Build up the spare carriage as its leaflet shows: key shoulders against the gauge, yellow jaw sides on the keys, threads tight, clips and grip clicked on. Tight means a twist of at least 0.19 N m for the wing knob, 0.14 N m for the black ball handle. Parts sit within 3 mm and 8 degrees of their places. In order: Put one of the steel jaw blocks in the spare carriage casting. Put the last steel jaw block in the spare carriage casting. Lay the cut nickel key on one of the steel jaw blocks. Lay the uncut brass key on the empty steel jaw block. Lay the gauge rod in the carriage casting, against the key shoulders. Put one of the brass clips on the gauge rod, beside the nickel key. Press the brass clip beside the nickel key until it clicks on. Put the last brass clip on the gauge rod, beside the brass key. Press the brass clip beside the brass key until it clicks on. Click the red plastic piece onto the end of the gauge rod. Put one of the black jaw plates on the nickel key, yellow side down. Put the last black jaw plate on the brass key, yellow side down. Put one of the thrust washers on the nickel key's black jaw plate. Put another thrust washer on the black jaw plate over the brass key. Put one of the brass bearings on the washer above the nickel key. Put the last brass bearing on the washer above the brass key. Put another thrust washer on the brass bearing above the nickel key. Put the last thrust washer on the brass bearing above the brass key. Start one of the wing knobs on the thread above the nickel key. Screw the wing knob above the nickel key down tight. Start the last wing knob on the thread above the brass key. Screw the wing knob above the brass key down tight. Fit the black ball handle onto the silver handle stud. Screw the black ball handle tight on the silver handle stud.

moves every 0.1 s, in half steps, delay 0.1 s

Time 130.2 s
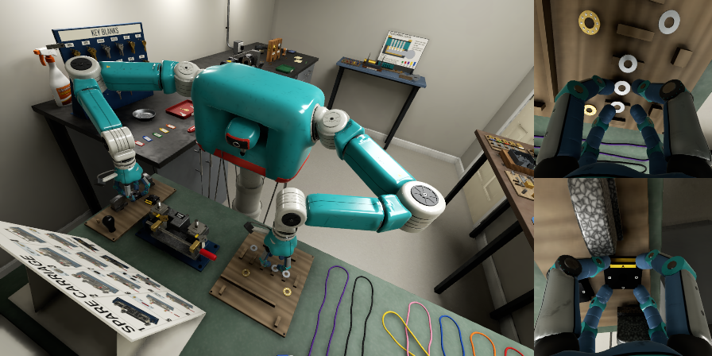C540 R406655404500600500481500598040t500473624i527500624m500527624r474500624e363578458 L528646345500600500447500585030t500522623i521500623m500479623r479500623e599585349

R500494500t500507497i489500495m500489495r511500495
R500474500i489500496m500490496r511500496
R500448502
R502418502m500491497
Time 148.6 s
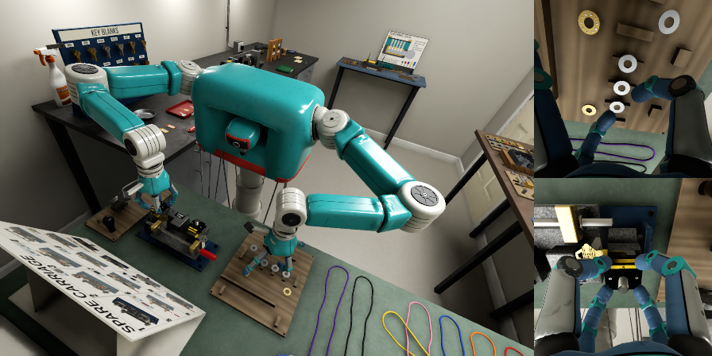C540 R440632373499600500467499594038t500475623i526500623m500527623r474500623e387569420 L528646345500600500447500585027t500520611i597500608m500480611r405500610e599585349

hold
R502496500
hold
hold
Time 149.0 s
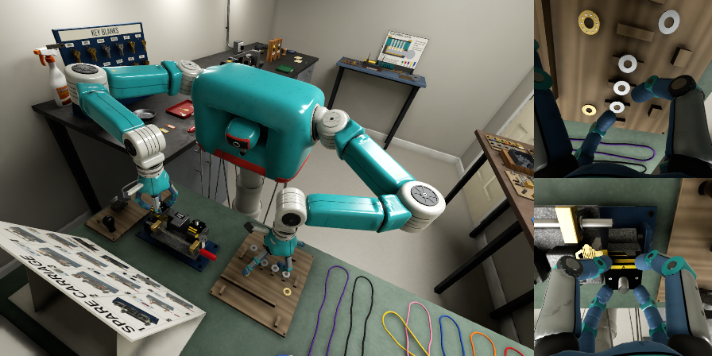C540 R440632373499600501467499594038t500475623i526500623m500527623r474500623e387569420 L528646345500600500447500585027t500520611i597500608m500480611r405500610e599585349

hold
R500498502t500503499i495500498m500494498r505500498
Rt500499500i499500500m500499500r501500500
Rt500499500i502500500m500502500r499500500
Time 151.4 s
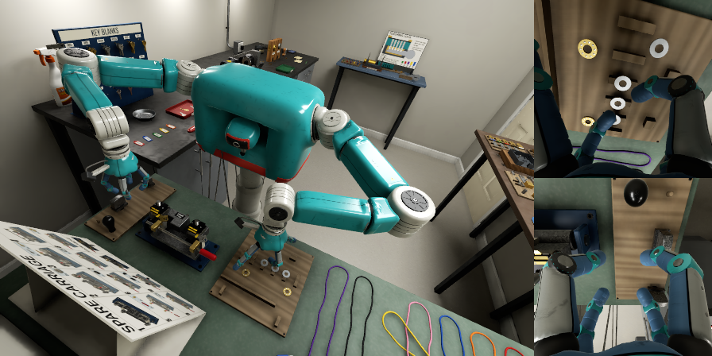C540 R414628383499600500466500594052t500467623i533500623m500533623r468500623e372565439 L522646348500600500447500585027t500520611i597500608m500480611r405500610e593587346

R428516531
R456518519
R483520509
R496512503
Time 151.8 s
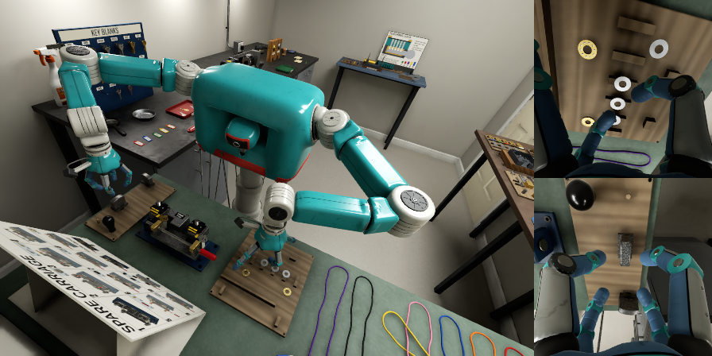C540 R401633389500600500465500594052t500467623i533500623m500533623r468500623e366567451 L521646348500600500447500585027t500520611i597500608m500480611r405500610e593588346

hold
R500498502
hold
L500500502
L502514502
L502530502
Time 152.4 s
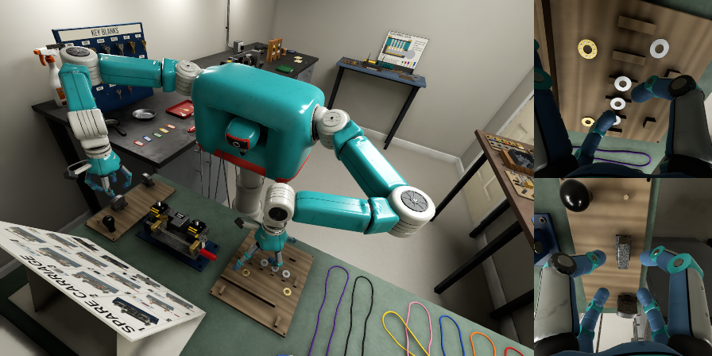C540 R400634389500600500465500594052t500467623i533500623m500533623r468500623e366568452 L522646348500600500447500585027t500520611i597500608m500480611r405500610e593588346

L502538502
L500538502
L500530502
L500520502
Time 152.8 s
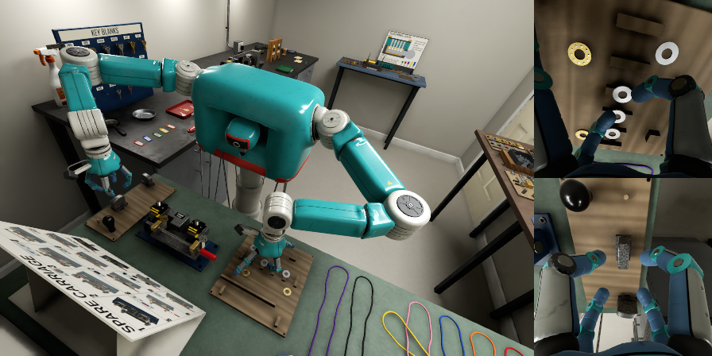C540 R400634389500600500465500594052t500467623i533500623m500533623r468500623e366568452 L522654348500600500447500585027t500520611i597500608m500480611r405500610e593592347

hold
L500500502
hold
hold
Lt500495500m500505500r499500499
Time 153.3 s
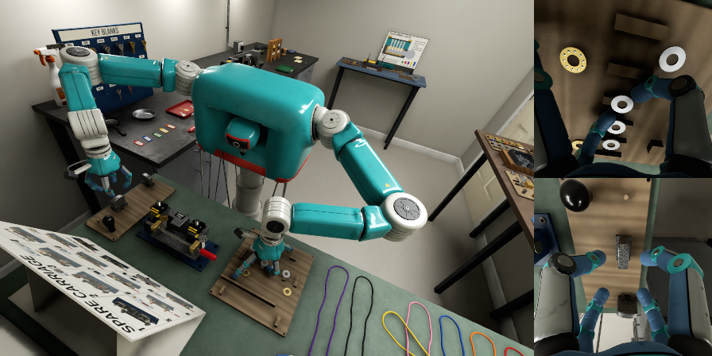C540 R400634389500600500465500594052t500467623i533500623m500533623r468500623e366568452 L522657348500600500447500585027t500520611i597500608m500480611r405500610e593593347

hold
Lt500495500m500505500
L502498500t500496500m500505500
Lt500501500m500501500
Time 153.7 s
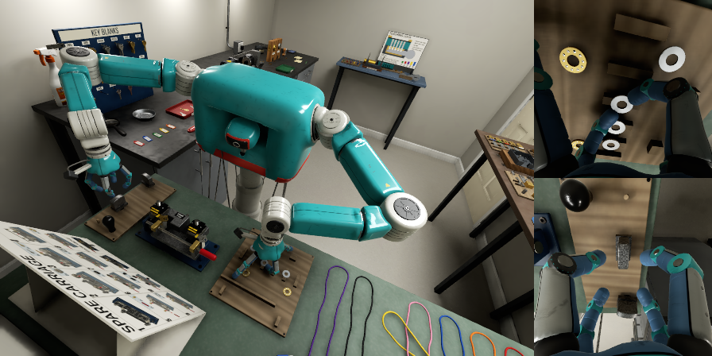C540 R400634389500600500465500594052t500467623i533500623m500533623r468500623e366568452 L522657348500600500447500585019t500516611i597500608m500484611r406500610e593593347

Lt500499499i498500502m500503498r499500499
Lt500499498i496500503r501500501
Lt500497499i495500504m500504498r502500502
L500498502r502500502
Lt500498499i495500504
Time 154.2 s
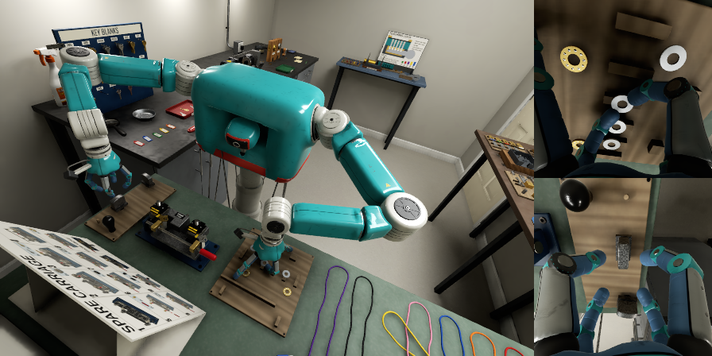C540 R400634389500600500465500594052t500467623i533500623m500533623r468500623e366568451 L522657348500600500447500585017t500515611i593500611m500485611r407500611e593593347

Li495500504r502500501
L500498502
L500496502
L500486502r503500502
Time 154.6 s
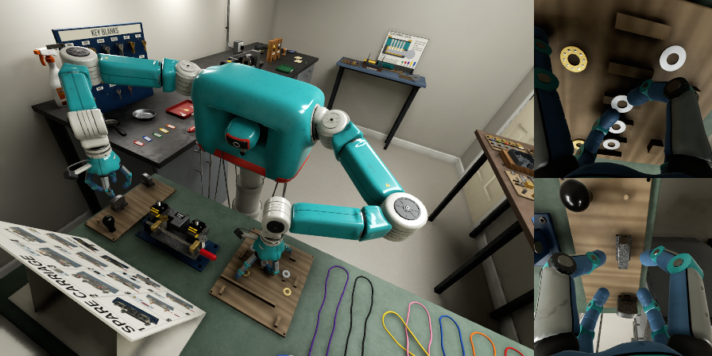C540 R400634389500600500465500594052t500467623i533500623m500533623r468500623e366568451 L522657348500600500447500585017t500515611i588500615m500485611r410500613e593593347

L500470502
L500446500
L500424502
L495410505
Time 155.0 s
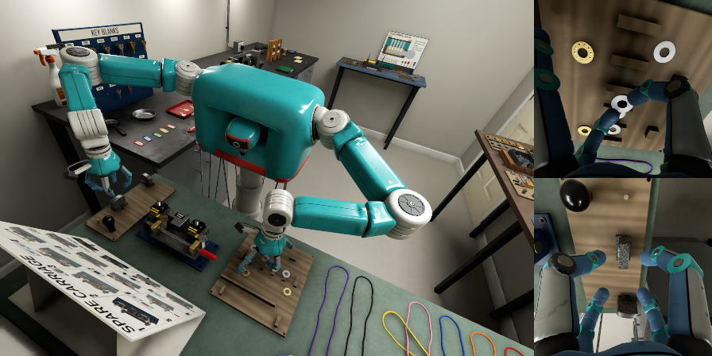C540 R400634389500600500465500594052t500467623i533500623m500533623r468500623e366568451 L522648348500600500447500585017t500515611i587500616m500485611r412500615e593590347

L481408507
L457420511500490500500
L434438516500476500500
L414456519500468500500
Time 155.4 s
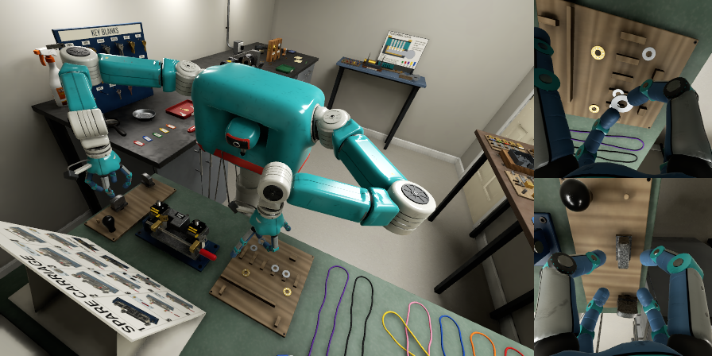C540 R400634389500600500465500594052t500467623i533500623m500533623r468500623e366568451 L515631350500600500442500582017t500515611i587500616m500485611r412500615e589582344

L402468523500466500500
L397476526500464500500
L395478526500464500500
L401478525500468500500
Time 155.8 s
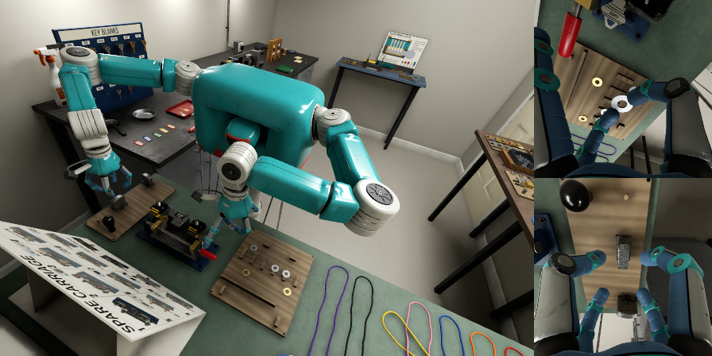C540 R400634389500600500465500594052t500467623i533500623m500533623r468500623e366568452 L496625353500600500425500566017t500515611i587500616m500485611r412500615e566581340

L412480522500472502500
L428484517500476502500
L444486515498480502500
L463496512498486500500
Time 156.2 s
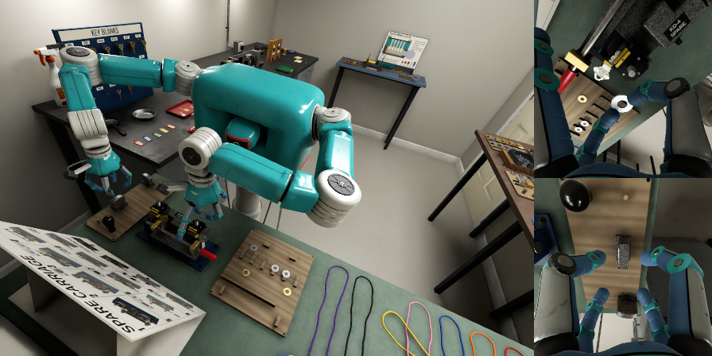C540 R400634389500600500465500594052t500467623i533500623m500533623r468500623e366568452 L475621358500600501411500546017t500515611i587500616m500485611r412500615e546578342

L483510507
L494514503
L500506502500500502500
hold
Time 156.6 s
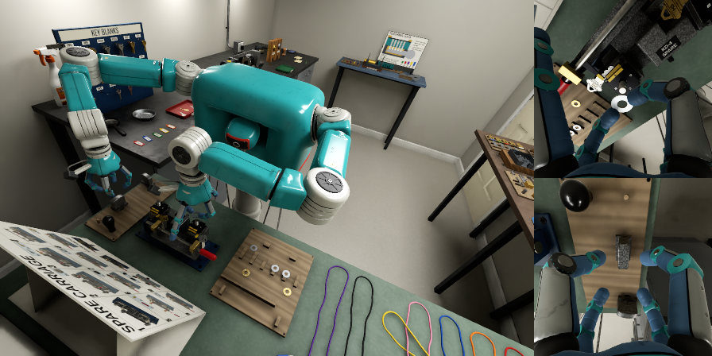C540 R400634389500600500465500594052t500467623i533500623m500533623r468500623e366568452 L471623359500600500409500542017t500515611i587500616m500485611r412500615e540579343

hold
Rt500505500i495500500m500495500r505500500 L500510502
L500520500
Rt500505500i495500500m500495500r505500500 L500522500
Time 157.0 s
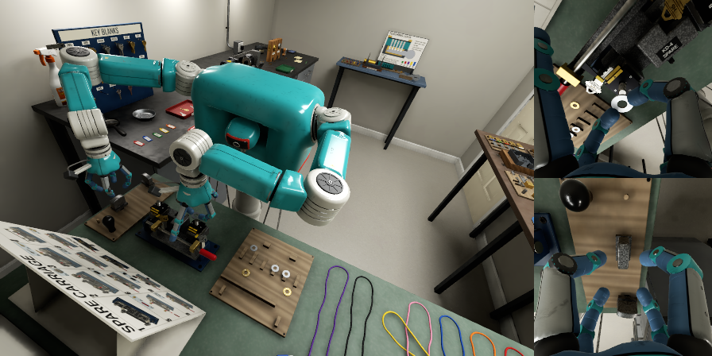C540 R400634389500600500465500594048t500469623i531500623m500531623r469500623e366568452 L471625359500600500409499542017t500515611i587500616m500485611r412500615e541579343

L502516502
Rt500505499i493500498m500492498r507500498 L502508502
Rt500502499i497500499m500497499r503500499
Rt500505498i493500498m500493498r507500498 L500498502
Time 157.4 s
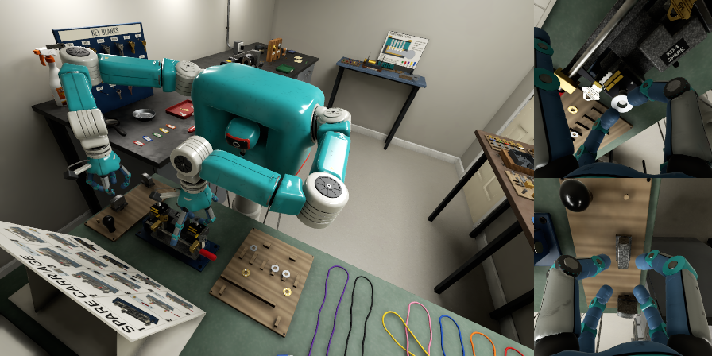C540 R400634389500600500465500594037t500474623i525500622m500525623r475500622e366568452 L471628359499600500409499542017t500515611i587500616m500485611r412500615e541582343

Rt500499501i501500501m500502501r498500501
Ri502500501r498500501
Rt500498501 L500498502
L501500504
L501502504
L500504502
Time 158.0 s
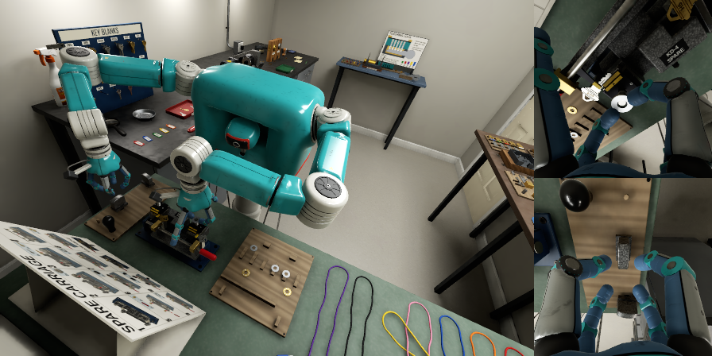C540 R400634389500600500465500594038t500475623i525500623m500525623r475500623e366568452 L471629359499600500409499542017t500515611i587500616m500485611r412500615e541582343

hold
hold
hold
L502508502
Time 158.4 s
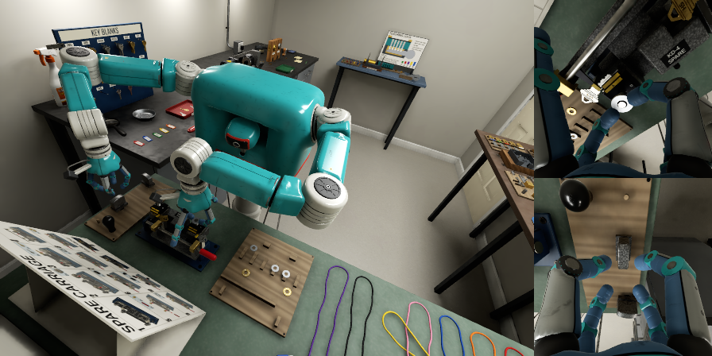C540 R400634389500600500465500594038t500475623i526500623m500526623r475500623e366568452 L471629359500600500409499542017t500515611i587500616m500485611r412500615e541582343

L502516502
L500518502
L500512502
L500506502
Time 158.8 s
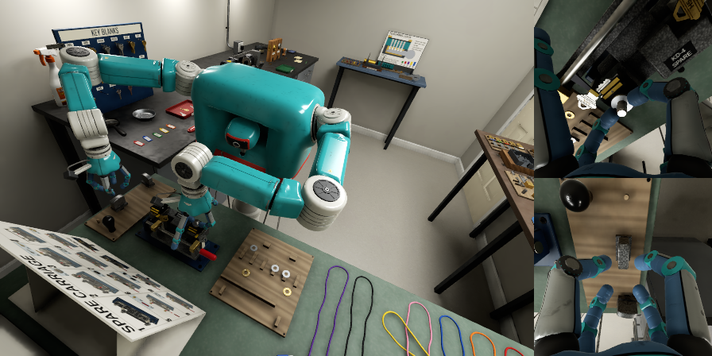C540 R400634389500600500465500594038t500475623i526500623m500526623r475500623e366568452 L471633359500600500409499542017t500515611i587500616m500485611r412500615e541584343

hold
hold
hold
Lt500499500m500502499
Lt500499500m500501500
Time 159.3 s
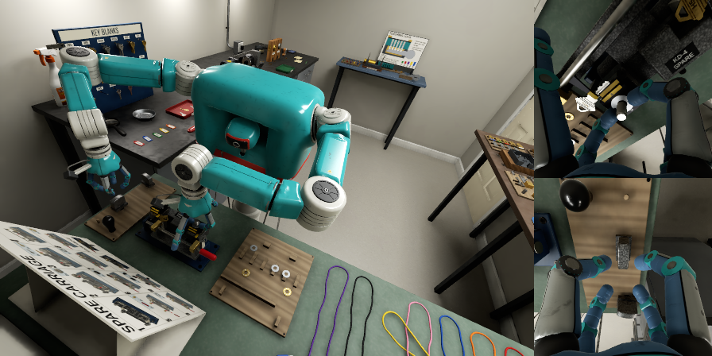C540 R400634389500600500465500594038t500475623i526500623m500526623r475500623e366568452 L471634359499600500409499542017t500515611i587500616m500485611r412500615e541585343

Lt500502500m500498500
Lt500503500m500497500
Lt500505500m500495500
Li504500497r496500497
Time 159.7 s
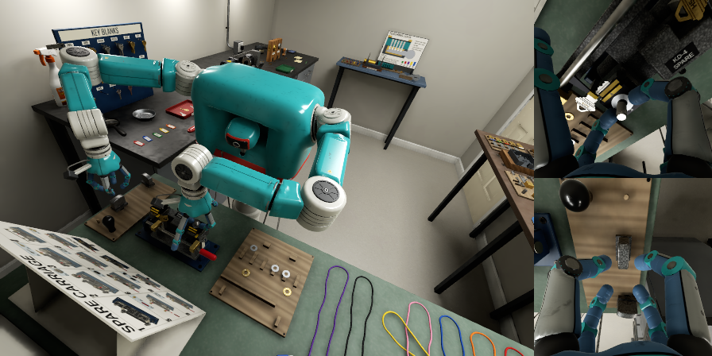C540 R400634389500600500465500594038t500475623i526500623m500526623r475500623e366568452 L471634359499600500409499542021t500517611i587500616m500483611r412500615e541585343

Li506500495r494500495
Li507500494r493500495
Li506500495r494500496
hold
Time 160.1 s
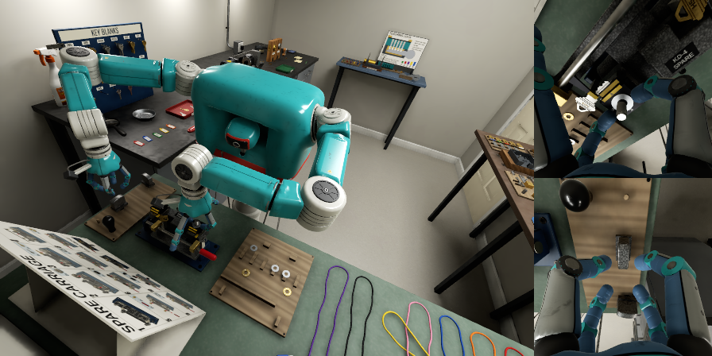C540 R400634389500600500465500594038t500475623i526500623m500526623r475500623e366568452 L471634359499600500409499542027t500520611i593500611m500480611r406500611e541585343

L502484502r499500499
L502458502i501500499r499500499
L520446497500496500500r498500498
L553454488500486500500
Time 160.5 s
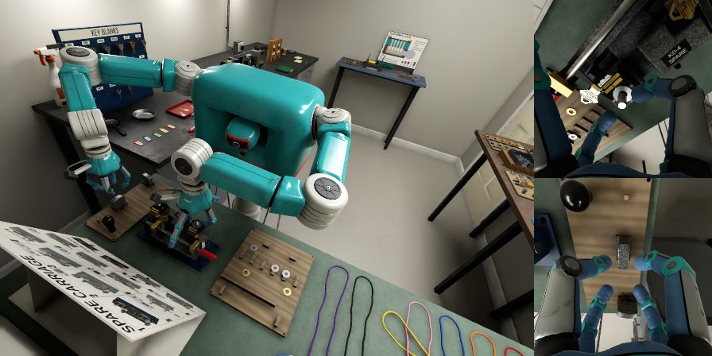C540 R400634389500600500465500594038t500475623i526500623m500526623r475500623e366568452 L472628359499600500409499542027t500520611i596500609m500480611r406500610e541583343

L584480479500478500500
L605514474500474500500
L615536472500472500500
L617542472500470500500
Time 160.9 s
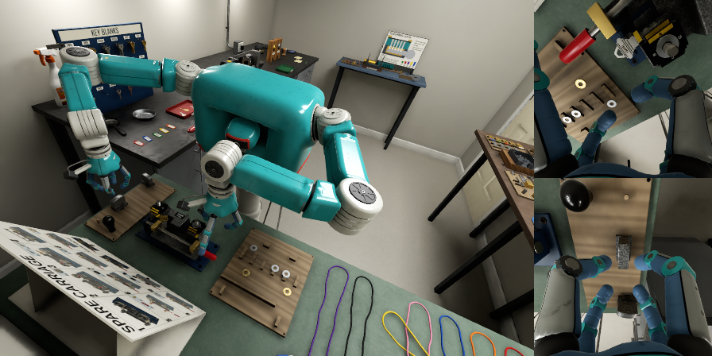C540 R400634389500600500465500594038t500475623i526500623m500526623r475500623e366568452 L487626355499600500404499529027t500520611i596500609m500480611r406500610e558581340

L615542472502470500500
L615542472502470498500
L609540473500472498500
L599536475500476500500
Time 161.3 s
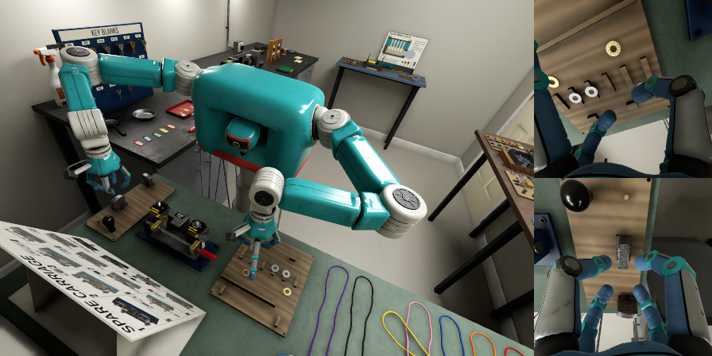C540 R400634389500600500465500594038t500475623i526500623m500526623r475500623e366568452 L516637348500600500400500504027t500520611i596500609m500480611r406500610e585584343

L576532482500482500500
L543530489500488498500
L516524498
L504510499
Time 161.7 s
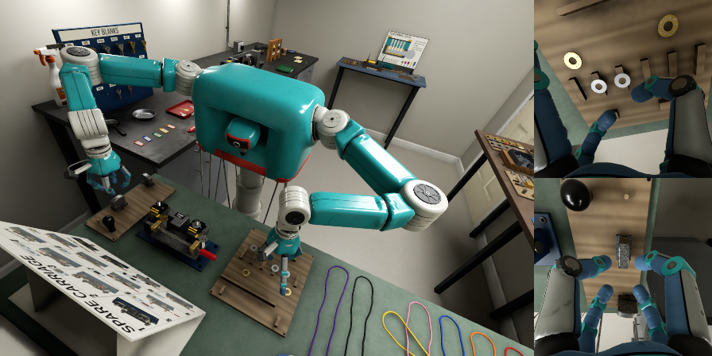C540 R400634389500600500465500594038t500475623i526500623m500526623r475500623e366568452 L530644344500600500400500492027t500520611i596500609m500480611r406500610e601585350

hold
hold
hold
L498514502
L498532502
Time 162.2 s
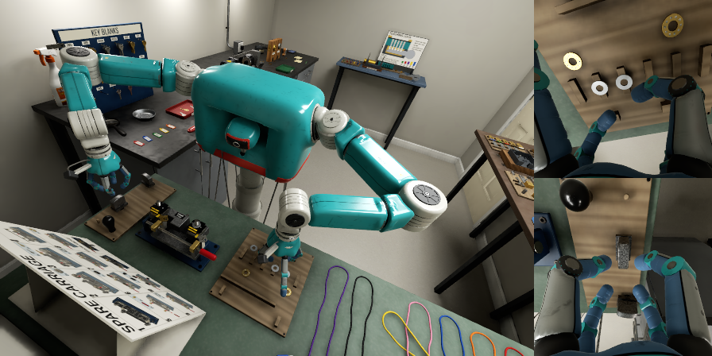C540 R400634389500600500465500594038t500475623i526500623m500526623r475500623e366568452 L530645344500600500400500492027t500520611i596500609m500480611r406500610e601585350

L498542502
L500542502
L500532502
L500520502
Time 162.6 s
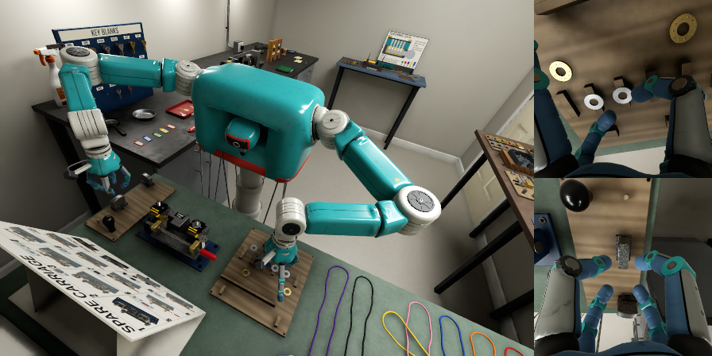C540 R400634389500600500465500594038t500475623i526500623m500526623r475500623e366568452 L529654344501600500400501492027t500520611i596500609m500480611r406500610e600590350

hold
hold
hold
Lt500495500m500505500r498500498
hold
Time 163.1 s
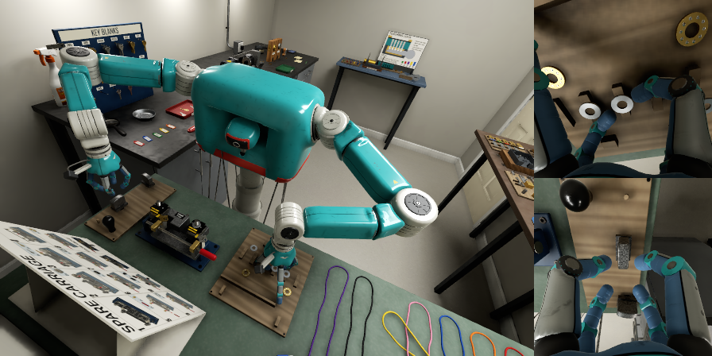C540 R400634389500600500465500594038t500475623i526500623m500526623r475500623e366568452 L529657345501600500400501492027t500520611i596500609m500480611r406500610e600592350

Lt500495500m500505500
Lt500496500m500506500
Lt500501500m500501499
Lt500499498i498500502m500504497r499500499
